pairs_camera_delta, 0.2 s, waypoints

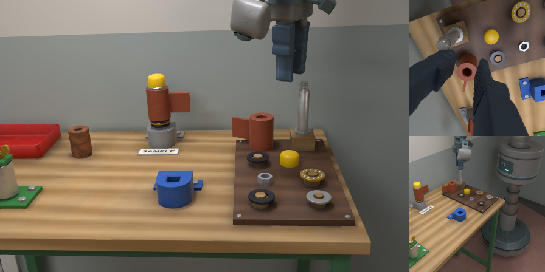R 156 -118 857, 5 92 39, -63 33 -71, 29. Camera 399, -5 -92 -39

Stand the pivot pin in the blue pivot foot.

position x=+33 y=-12 z=+21 rotation rx=+0.2 ry=+5.9 rz=+2.5 grip=+7
